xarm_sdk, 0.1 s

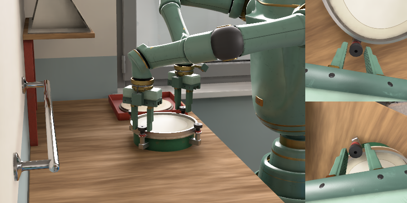R 399 -85 85, 0 0 -100, -54 84 0, 37. L 578 90 86, 0 0 -100, -82 57 0, 37. Base. Camera 859 1525 583, -20 -94 -28, -98 21 0
right.set_servo_cartesian([399.2, -85.2, 84.7, -179.9, 0.1, -147.1])
right.set_gripper_position(284)
left.set_servo_cartesian([577.6, 90.2, 85.8, -179.9, 0.1, -125.0])
left.set_gripper_position(283)
base.move(0.0, 0.0, 0.0)

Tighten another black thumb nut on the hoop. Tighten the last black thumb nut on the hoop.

right.set_servo_cartesian([398.7, -85.3, 85.1, -179.9, 0.1, -149.1])
right.set_gripper_position(168)
left.set_servo_cartesian([578.2, 89.2, 86.2, -179.9, 0.0, -127.0])
left.set_gripper_position(167)
